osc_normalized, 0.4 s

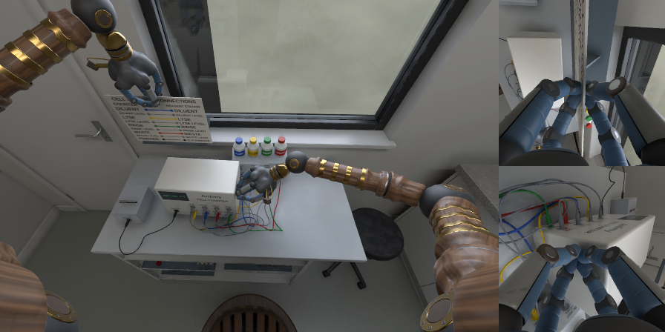R 571 42 1025, -6 76 -65, 77 44 45, 3, tips 0 -15 181, 5 -1 175, -8 8 177, -15 -5 181. L 741 339 1361, 27 -1 -96, 70 69 19, 2, tips 0 12 177, 10 0 178, 1 -10 178, -10 1 178. Base. Head 0 50. Camera 116 -4 1756, 64 0 -77, 0 -100 0

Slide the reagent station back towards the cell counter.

[0.000, 0.000, 0.000, 0.000, 0.000, 0.000, 0.93, 0.000, 0.000, 0.000, 0.000, 0.000, 0.000, 0.000, 0.000, 0.000, 0.000, 0.000, 0.000, 0.000, 0.000, 0.000, 0.000, 0.000, 0.000, 1.00, 0.000, 0.000, 0.000, 0.000, 0.000, 0.000, 0.000, 0.000, 0.000, 0.000, 0.000, 0.000, 0.000, 0.000, 0.000, 0.000, 0.000]
